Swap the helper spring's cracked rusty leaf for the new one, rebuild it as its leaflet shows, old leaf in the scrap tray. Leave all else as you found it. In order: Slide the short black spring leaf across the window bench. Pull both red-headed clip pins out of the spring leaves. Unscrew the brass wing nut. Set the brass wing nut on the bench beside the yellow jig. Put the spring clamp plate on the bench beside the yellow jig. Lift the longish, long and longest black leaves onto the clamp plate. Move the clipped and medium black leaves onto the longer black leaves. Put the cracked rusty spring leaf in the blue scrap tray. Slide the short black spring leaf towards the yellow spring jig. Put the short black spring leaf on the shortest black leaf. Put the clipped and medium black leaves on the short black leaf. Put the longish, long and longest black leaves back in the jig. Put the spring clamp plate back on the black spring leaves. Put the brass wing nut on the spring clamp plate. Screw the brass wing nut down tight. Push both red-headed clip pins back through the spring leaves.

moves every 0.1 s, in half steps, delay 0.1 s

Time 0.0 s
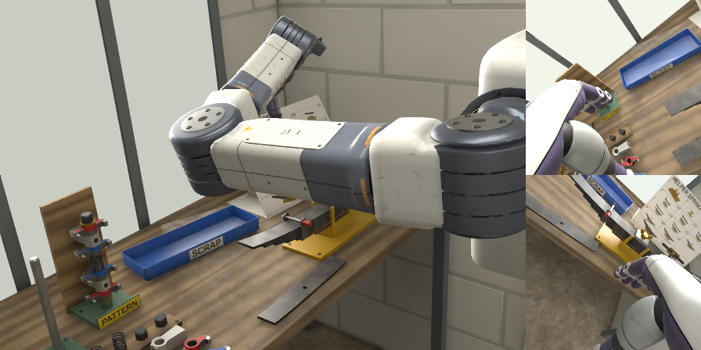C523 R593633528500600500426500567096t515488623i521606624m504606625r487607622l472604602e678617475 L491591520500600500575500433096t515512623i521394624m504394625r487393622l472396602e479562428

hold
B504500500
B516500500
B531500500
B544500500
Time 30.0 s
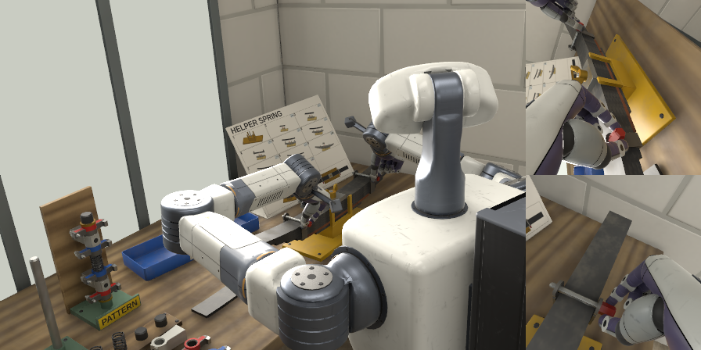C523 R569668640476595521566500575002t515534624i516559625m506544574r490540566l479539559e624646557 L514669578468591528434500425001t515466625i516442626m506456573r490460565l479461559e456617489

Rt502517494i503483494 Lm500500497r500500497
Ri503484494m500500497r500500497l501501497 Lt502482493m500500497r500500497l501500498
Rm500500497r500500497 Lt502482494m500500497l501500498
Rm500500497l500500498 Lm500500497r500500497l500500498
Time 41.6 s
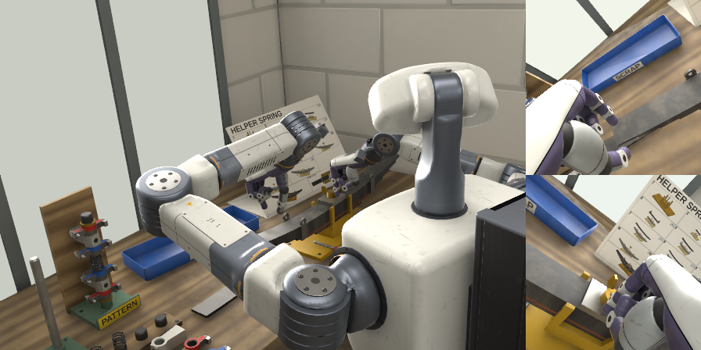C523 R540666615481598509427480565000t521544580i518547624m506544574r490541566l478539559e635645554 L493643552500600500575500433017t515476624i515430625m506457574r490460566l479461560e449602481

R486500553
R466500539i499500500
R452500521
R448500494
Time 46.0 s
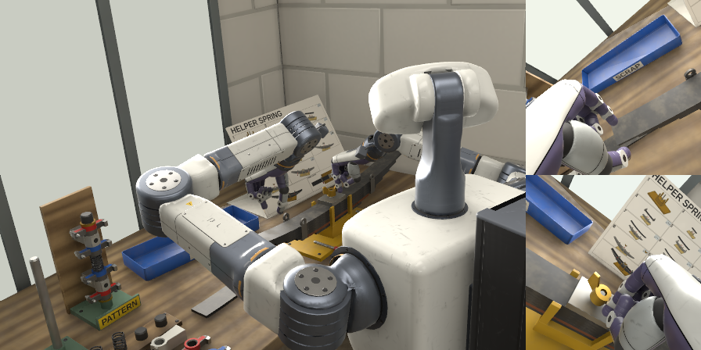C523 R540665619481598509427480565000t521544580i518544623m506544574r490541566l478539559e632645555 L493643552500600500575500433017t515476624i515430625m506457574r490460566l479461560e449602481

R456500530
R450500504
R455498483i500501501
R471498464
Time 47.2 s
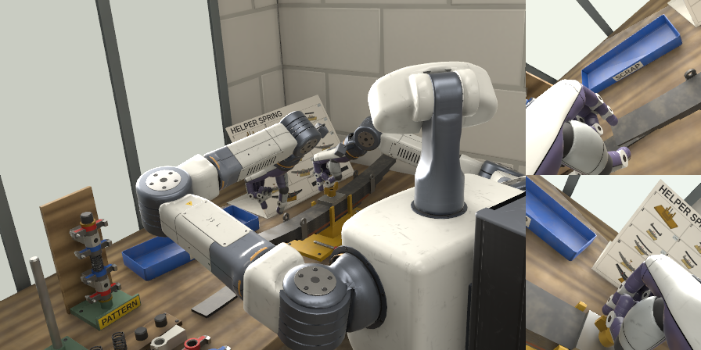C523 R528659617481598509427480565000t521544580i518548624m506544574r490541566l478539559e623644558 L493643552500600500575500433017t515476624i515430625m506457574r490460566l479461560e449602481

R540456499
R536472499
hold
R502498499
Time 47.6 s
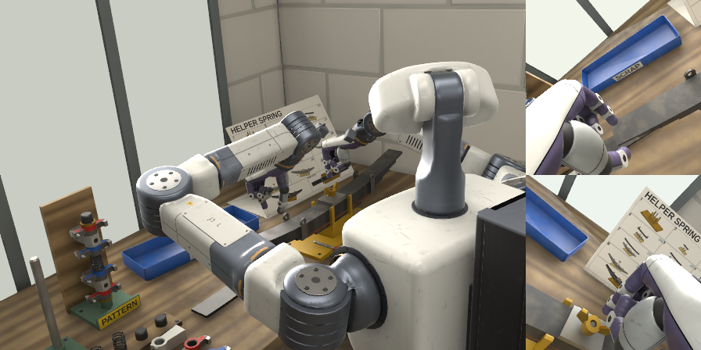C523 R534653616481598509427480565000t521544580i518547624m506544574r490541566l478539559e628641558 L494643552500600500575500433017t515476624i515430625m506457574r490460566l479461560e449602481

R498500501
hold
Rt500500501i499502500
Rt499499513i499514503m500500508
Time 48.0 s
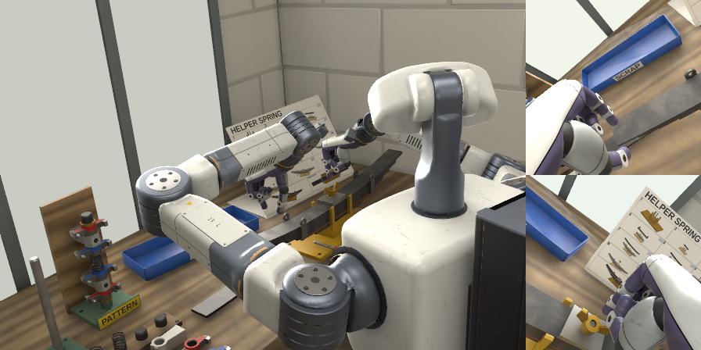C523 R534653616481598509427480565000t521544580i518547624m506544574r490541566l478539559e628641558 L493643552500600500575500433017t515476624i515430625m506457574r490460566l479461560e449602481

Rt497485535i499533504m499506527
Rt495458542i503548502m499532545
Rt495448528i505541499m500554540l501500500
Ri506530495m500551521
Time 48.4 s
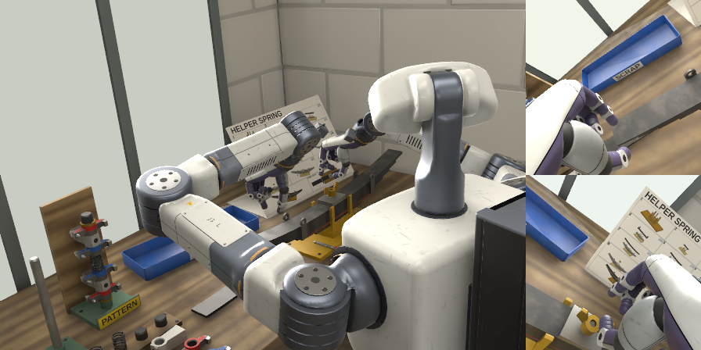C523 R534653616481598509427480565060t516508625i519591628m504573621r490541566l478539559e627641558 L493643552500600500575500433017t515476624i515430625m506457574r490460566l479461560e449602481

Rt499482498m502532504
Rt500493498i502507498m501514499
hold
hold
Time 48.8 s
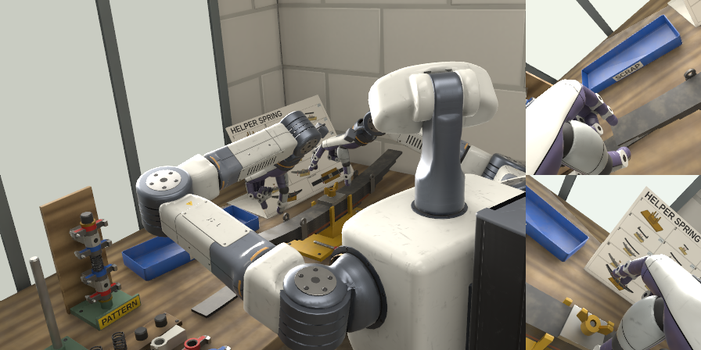C523 R534653616481598509427480565096t515488623i523606624m506606625r490541566l479539559e627641558 L493643552500600500575500433017t515476624i515430625m506457574r490460566l479461560e449602481

hold
Li500499500
Lt500506502i501492502m500499508
Lt500519502i502482502m499494527
Lt500529500i504474500m498469545
Lt500529497i504475497m501447540
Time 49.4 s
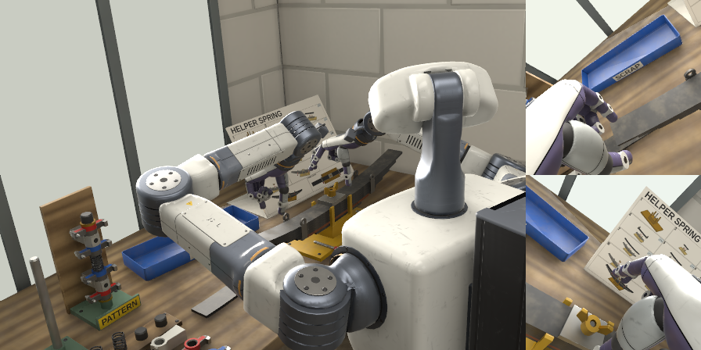C523 R534653616481598509427480565096t515488623i523606624m506606625r490541566l479539559e627641558 L493643552500600500575500433038t515488626i517416628m505455594r490460566l479461560e449602481

Lm502451521
Li504492498m501470504
Lm500484500
Li503499500
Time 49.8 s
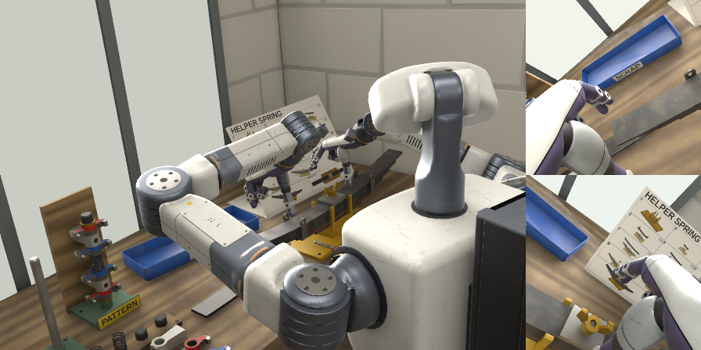C523 R534653616481598509427480565096t515488623i523606624m506606625r490541566l479539559e628641558 L493643552500600500575500433096t515512623i522395624m507400625r490460566l479461560e449602481

hold
Lm500499500
R500502500499502498500t500514501i500491501m500490500
R498508501497504493500t500516501i500488501m500488500
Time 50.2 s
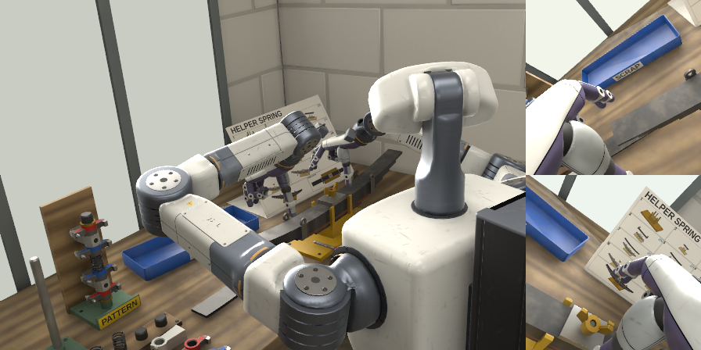C523 R534653616482598509427480566096t515492624i523603625m506604625r490541566l479539559e627641558 L493643552500600500575500433096t515512623i524394624m506394625r490460566l479461560e449602481

R496516501492506486500t500514500i500487500m500488500
R496526501487508477500t500512500i500489500m500488500
R496530501486510475500t500515500i500488500m500488500
R496530501491508482500t500513500i500488500m500488500
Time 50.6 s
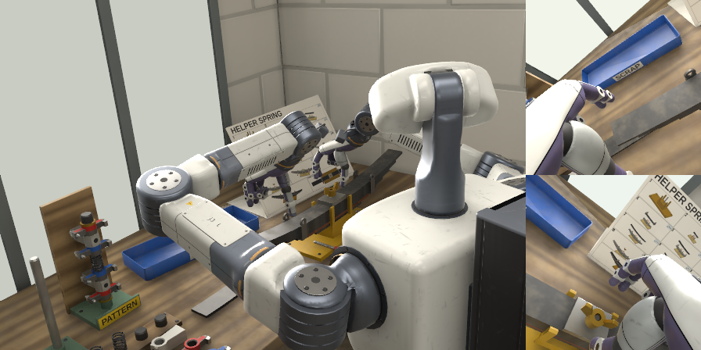C523 R534657616493600503429493570065t515508624i523588625m506589625r490541566l479539559e623640560 L493643552500600500575500433096t515512623i524394624m506394625r490460566l479461560e449602481

R498530501496504489500t500505500i500488500m500488500
R500528500t500502500i500495500m500495500
R500522500t500502500i500496500m500495500
R500516500t500503500m500499500
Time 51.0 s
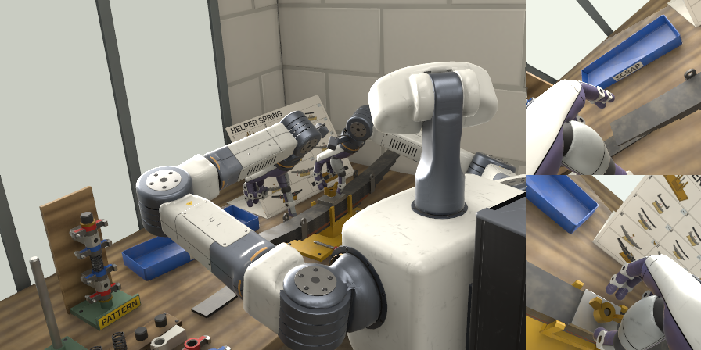C523 R534664616500600500431500572043t515518624i523576625m506577625r490541566l479539559e619641560 L493643552500600500575500433096t515512623i524394624m506394625r490460566l479461560e449602481

R500510500t500501500m501498500
Rt500505499i500497499m500497499
Rt499500500i501500500m500499500
Rt500499500
hold
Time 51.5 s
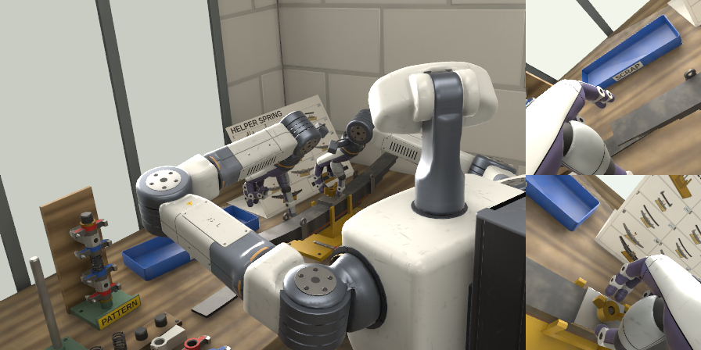C523 R534665616500600500431500572039t515520624i524574625m506574625r490541566l479539559e619641560 L493643552500600500575500433096t515512623i524394624m506394625r490460566l479461560e449602481

Rt500503500i500497500m500497500
Rt500504500i500495500m500495500
Rt500504500i500495500
Rt500504500i500495500m500495500
Ri500495500m500495500
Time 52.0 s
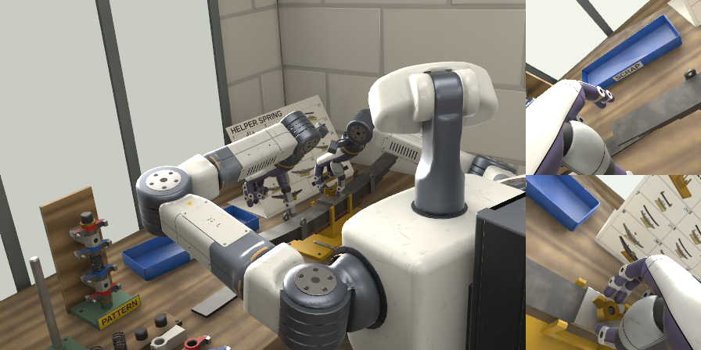C523 R534665616500600500431500572031t515523624i524569625m506569625r490541566l479539559e619641560 L493643552500600500575500433096t515512623i524394624m506394625r490460566l479461560e449602481

Rt500503500i500495500m500495500
Rt500504500i500495500m500495500
Rt500504500i500495500m500495500
Rt500504500i500495500m500495500
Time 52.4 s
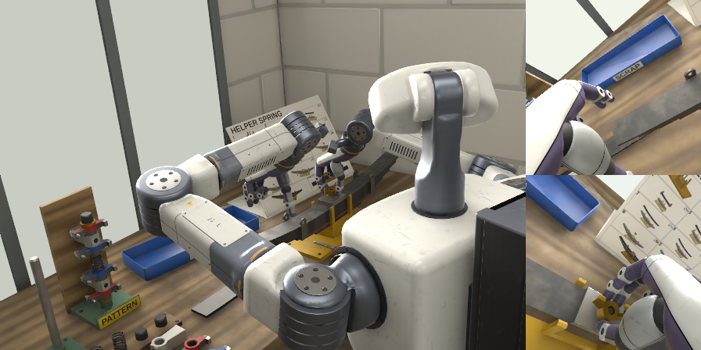C523 R534665616500600500431500572021t515527624i524563625m506563625r490541566l479539559e619641560 L493643552500600500575500433096t515512623i524394624m506394625r490460566l479461560e449602481

Rt500502500i499499500m500499500
Rt501510497i499496498m500496498r500500498l500501499
Rt501518494i498492497m500493496r500500497l501500497
Rt502521493i498490496m500491495r500500497l501501497
Rr500500497
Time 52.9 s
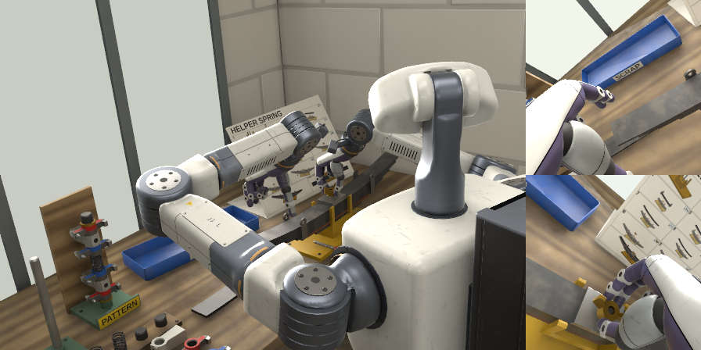C523 R534665616500600500431500572017t515530624i524561625m506562625r490541564l479539557e619641560 L493643552500600500575500433096t515512623i524394624m506394625r490460566l479461560e449602481

Ri498489497m499490496r500500497l501501498
Rt502520494r500500497l500500498
Rr500500497l500500498
Rt501519494r500501497l500500498
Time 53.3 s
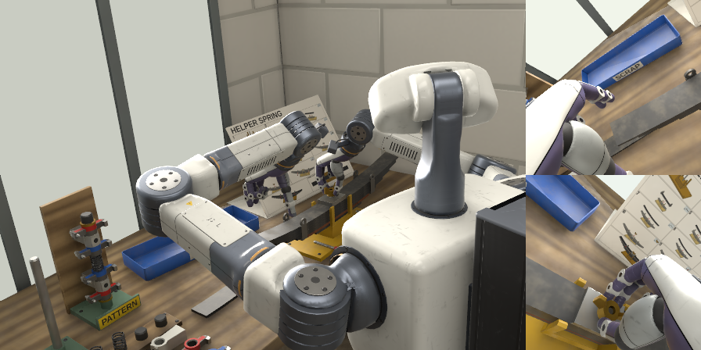C523 R534665616500600500431500572016t515530624i523561626m506561625r490541560l479540554e619641560 L493643552500600500575500433096t515512623i524394624m506394625r490460566l479461560e449602481

Rt501514496i499492497m500493497l500501498
Rr500501498l500501498
Rt501514496r500501498
R500498500i499493498l500501499
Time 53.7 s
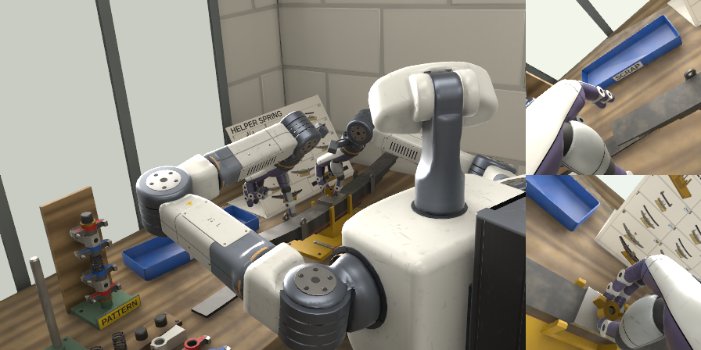C523 R534665616500600500431500572017t515529624i524561625m506561625r490542557l478541552e619641560 L493643552500600500575500433096t515512623i524394624m506394625r490460566l479461560e449602481

R500492500
R500482500
R500472500
R496464506
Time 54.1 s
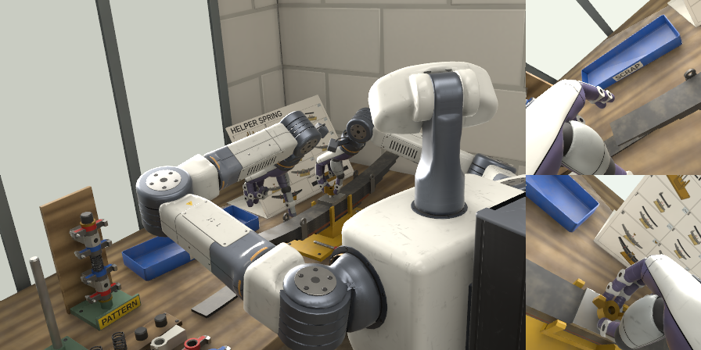C523 R534663616500600500431500572017t515529624i524561625m506561625r490542556l478542551e619640560 L493643552500600500575500433096t515512623i524394624m506394625r490460566l479461560e449602481

R487458516t501516495i498491497m500492497r499501499
R473468536500496500500t501519494m500491496
R457484555500494500500t501521493i498489496m500490496
R446500570500492500500
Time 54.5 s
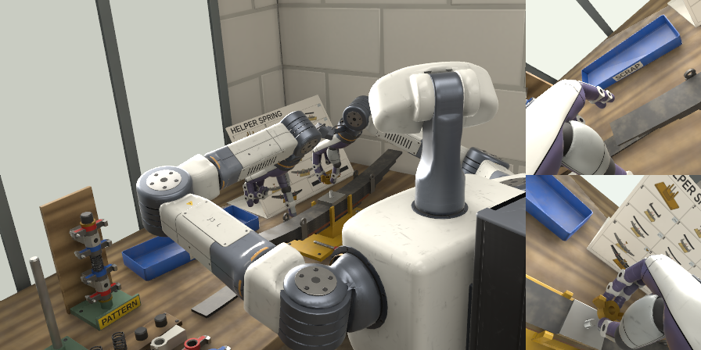C523 R530656622500600500429500571016t515530624i524561625m506561625r490543556l478542551e609636563 L493643552500600500575500433096t515512623i524394624m506394625r490460566l479461560e449602481

R443508574500492500500t502520493
R450524565502494499500
R461544548503496501500
R477568530
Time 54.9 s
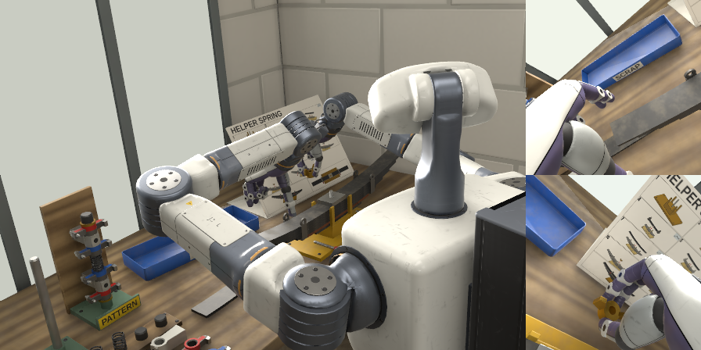C523 R519659635500600499426501567016t514530624i524560625m506562625r489543556l478542551e591632563 L493643552500600500575500433096t515512623i524394624m506394625r490460566l479461560e449602481

R488588518
R493600509502500499500e491536493
R494600507
R495588504
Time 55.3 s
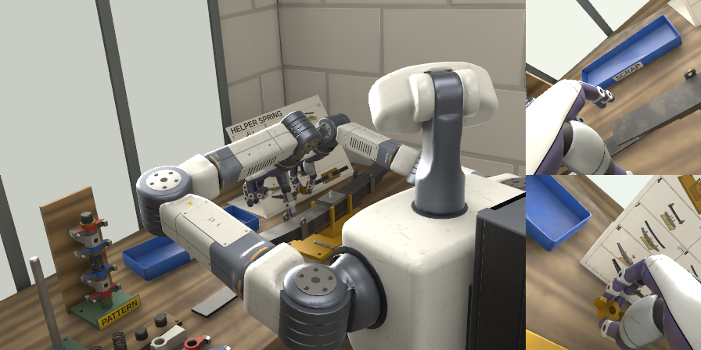C523 R516675638500600499425501567016t514530624i524560625m506562625r489543556l478542551e587636562 L493643552500600500575500433096t515512623i524394624m506394625r490460566l479461560e449602481

R496576501
R499554503
R501538502
R500522500
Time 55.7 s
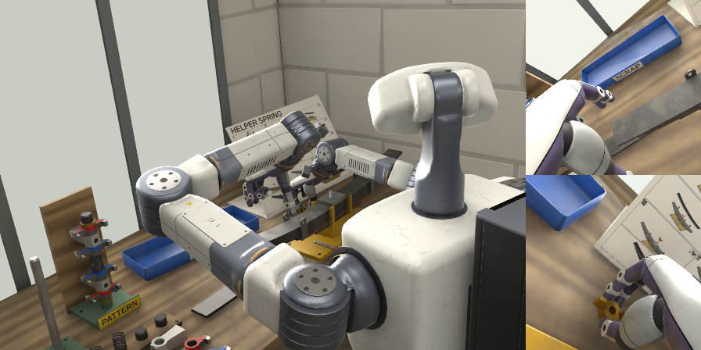C523 R516692639500600500425500567016t514530624i524560625m506562625r489543556l478542551e584643560 L493643552500600500575500433096t515512623i524394624m506394625r490460566l479461560e449602481

R500514500
R500506500
hold
Rt504520494i498490497m499489495
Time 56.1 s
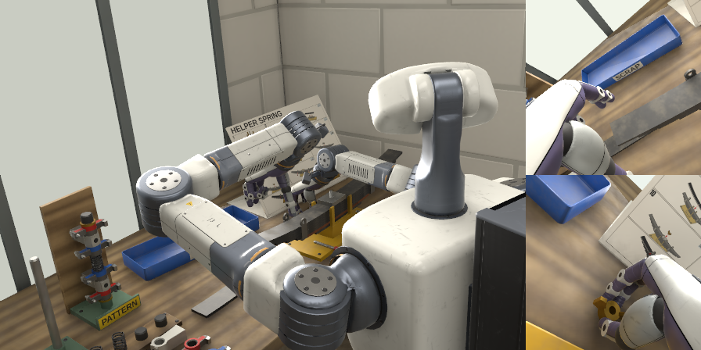C523 R516694639500600500425500567016t514530624i524560625m506562625r489543556l478542551e584644559 L493643552500600500575500433096t515512623i524394624m506394625r490460566l479461560e449602481

hold
hold
Rt501512497i499494498m500494498
Rt500502500i500499500m501499500
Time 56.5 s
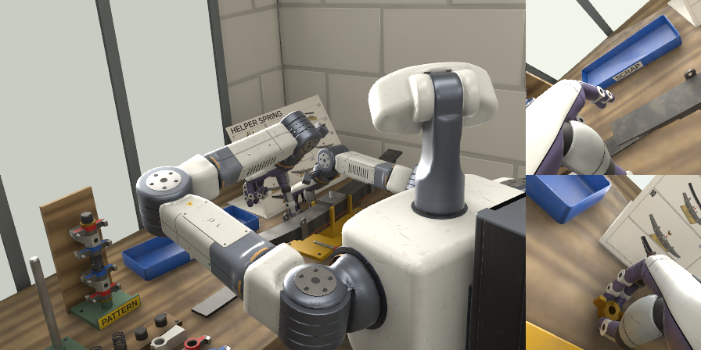C523 R516694639500600500425500567016t516530624i523561626m505561625r489543556l478542551e584644559 L493643552500600500575500433096t515512623i524394624m506394625r490460566l479461560e449602481

Rt499498500i500502500m500502500
Rt500497500i500504500m500504500
Rt500493499i500510499m500509499r500499501l500499501
Rt500481500i500521500m500520500r500499502l500500503
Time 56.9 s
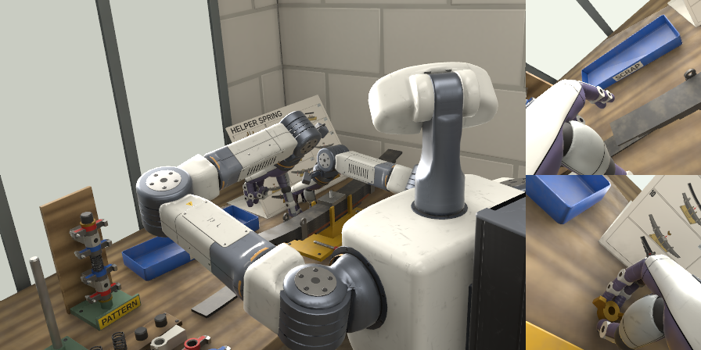C523 R516694639500600500425500567023t515526624i523564626m505565625r489543556l478542551e584644559 L493643552500600500575500433096t515512623i524394624m506394625r490460566l479461560e449602481

Ri500520500m501519500r500498506l501498505
Rr500499504l501499503
Rr501497504l501498504
Ri500501500r501498503
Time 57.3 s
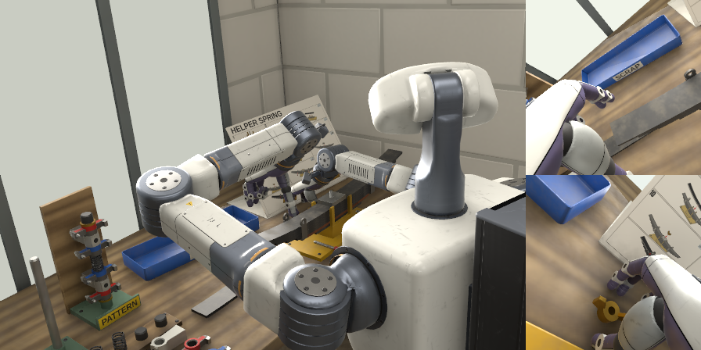C523 R516694639500600500425500567060t515509625i524584626m506584625r490541561l478540555e584644559 L493643552500600500575500433096t515512623i524394624m506394625r490460566l479461560e449602481

Rl501499503
Rr500500502
R500498500r500501501
R500494500r500501501
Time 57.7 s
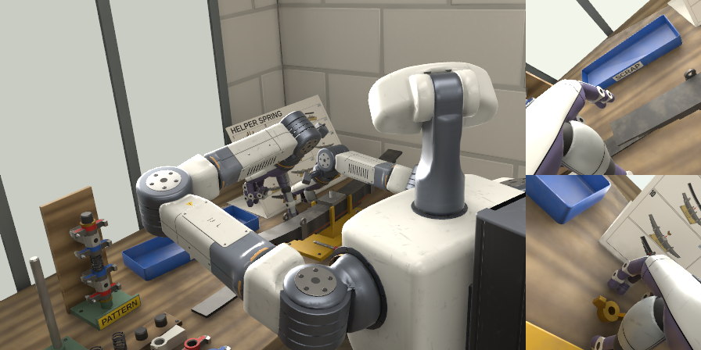C523 R516694639500600500425500567062t515508624i524585625m506585625r491539564l479539559e584644559 L493643552500600500575500433096t515512623i524394624m506394625r490460566l479461560e449602481

R500484500
R500472500r499501501l500500501
R500456500
R500436500
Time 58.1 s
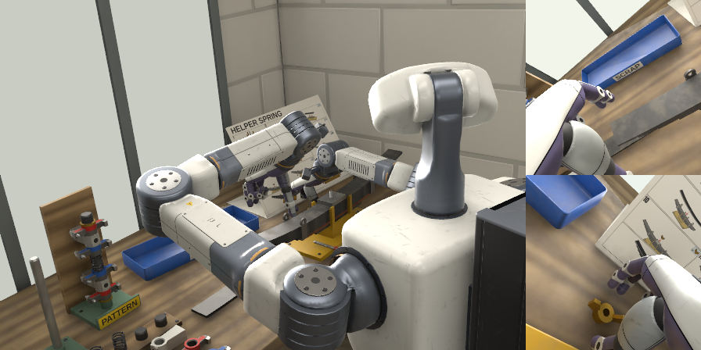C523 R516690639500600500425500567062t515508624i524585625m506585625r490540565l479539560e584643560 L493643552500600500575500433096t515512623i524394624m506394625r490460566l479461560e449602481

R500420500
R500406500
R503406497
R507412491e518460508
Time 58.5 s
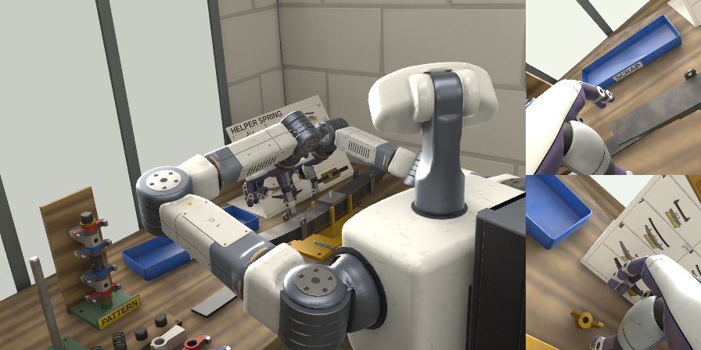C523 R516673639500600500426500567062t515508624i524585625m506585625r490540566l479539560e586636561 L493643552500600500575500433096t515512623i524394624m506394625r490460566l479461560e449602481

R515428479
R532452460
R548476441
R559492430
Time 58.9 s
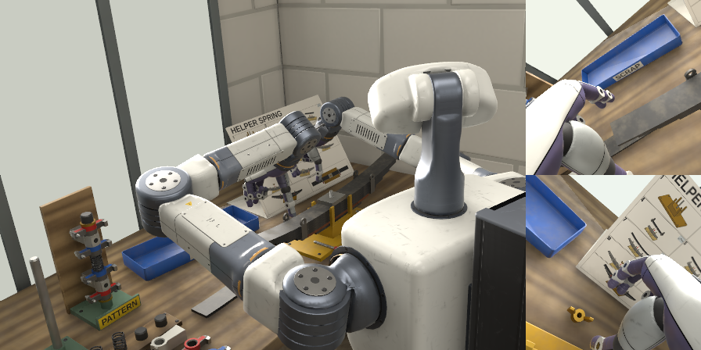C523 R522659631500600501426500567062t515508624i524585625m506585625r490540566l479539560e599634563 L493643552500600500575500433096t515512623i524394624m506394625r490460566l479461560e449602481

R558500428
R551510433
R538522449
R523536470
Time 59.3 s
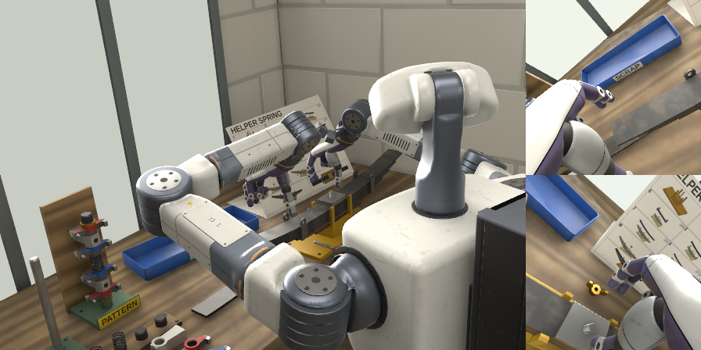C523 R533661618500600501426499567062t515508624i524585625m506585625r490540566l479539560e617639561 L493643552500600500575500433096t515512623i524394624m506394625r490460566l479461560e449602481

R510544487
R503540497e511510496
R500530500
R500518500
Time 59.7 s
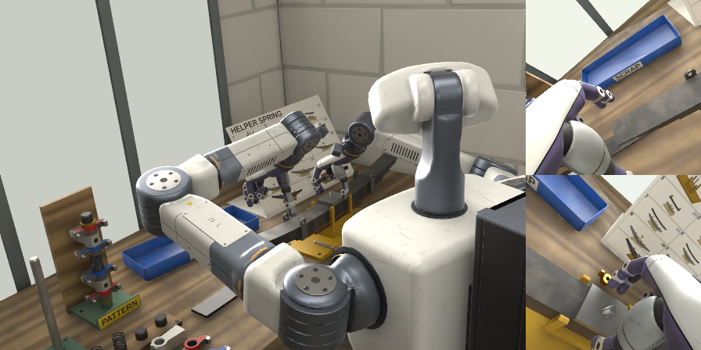C523 R534668617500600500426500567062t515508624i524585625m506585625r490540566l479539560e620642560 L493643552500600500575500433096t515512623i524394624m506394625r490460566l479461560e449602481

R500512500
R500506500
hold
hold
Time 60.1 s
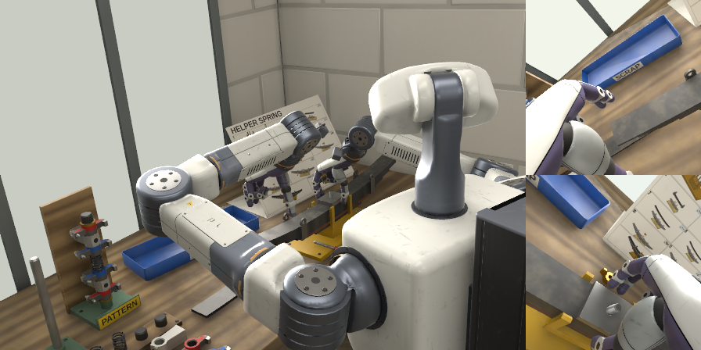C523 R534670616500600500426500567062t515508624i524585625m506585625r490540566l479539560e620643559 L493643552500600500575500433096t515512623i524394624m506394625r490460566l479461560e449602481

Rt500503500i500497500m500496500
Rt500505500i500495500m500495500
Rm500495500
Rt500504500i500495500m500495500
Rt500504500i500495500m500495500
